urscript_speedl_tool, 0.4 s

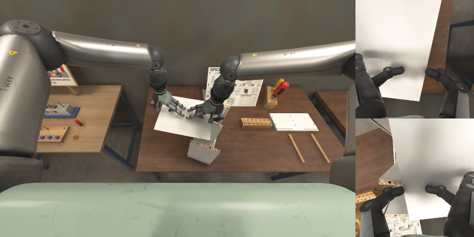R 154 574 360, -6 100 2, -98 -7 21, 41, tips 0 -30 130, 23 101 131, 0 28 130, -23 103 129. L -70 573 416, 5 100 -2, -98 6 19, 41, tips 0 30 130, 23 -103 129, 0 -28 131, -23 -103 129. Base. Head 0 57. Camera 854, 0 84 54, 100 0 0

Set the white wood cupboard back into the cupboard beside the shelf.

speedl(in_tool([0.094, -0.127, -0.005, 0.00, 0.00, 0.15]), a=5) # right
rq_move(203) # right
set_thumb([0.000, 0.003, 0.001]) # right
set_index([0.000, 0.000, 0.000]) # right
set_middle([0.000, 0.000, 0.000]) # right
set_ring([0.000, 0.000, 0.000]) # right
speedl(in_tool([0.063, -0.129, 0.013, 0.00, 0.01, 0.15]), a=5) # left
rq_move(203) # left
set_thumb([0.000, 0.000, 0.000]) # left
set_index([0.000, 0.000, 0.000]) # left
set_middle([0.000, 0.000, 0.000]) # left
set_ring([0.000, 0.000, 0.000]) # left
set_base([0.000, 0.000, 0.000])
set_head([0.00, 0.00])
